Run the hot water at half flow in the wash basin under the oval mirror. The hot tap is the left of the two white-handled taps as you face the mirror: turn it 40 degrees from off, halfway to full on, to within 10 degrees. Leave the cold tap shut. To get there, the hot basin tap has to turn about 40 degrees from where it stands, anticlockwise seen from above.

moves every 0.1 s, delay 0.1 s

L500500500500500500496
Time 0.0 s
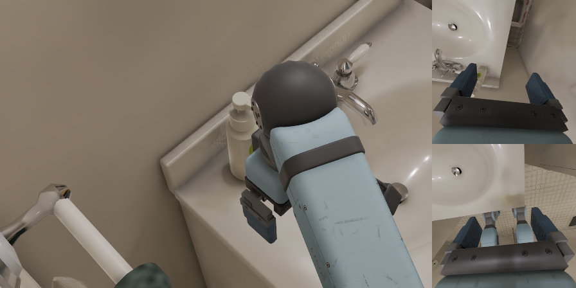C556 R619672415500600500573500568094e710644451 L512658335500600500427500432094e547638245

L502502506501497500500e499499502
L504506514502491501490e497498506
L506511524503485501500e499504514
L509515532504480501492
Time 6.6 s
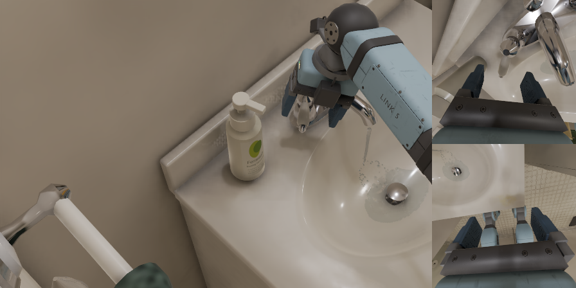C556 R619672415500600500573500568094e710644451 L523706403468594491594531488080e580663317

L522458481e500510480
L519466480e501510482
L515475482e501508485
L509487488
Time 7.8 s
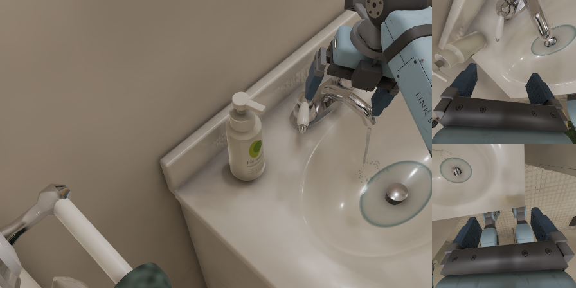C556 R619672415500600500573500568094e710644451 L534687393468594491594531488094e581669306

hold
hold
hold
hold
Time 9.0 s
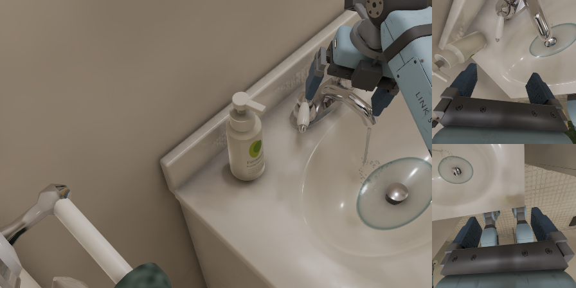C556 R619672415500600500573500568094e710644451 L534687393468594491594531488094e581669306

hold
hold
hold
hold
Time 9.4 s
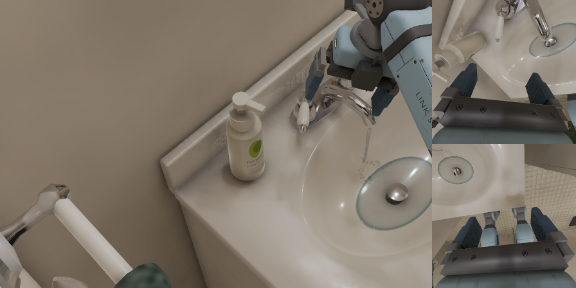C556 R619672415500600500573500568094e710644451 L534687393468594491594531488094e581669306

hold
hold
hold
hold
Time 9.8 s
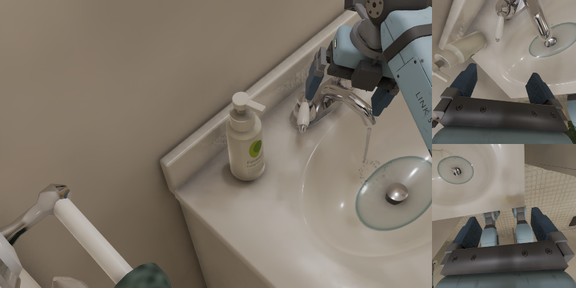C556 R619672415500600500573500568094e710644451 L534687393468594491594531488094e581669306

done
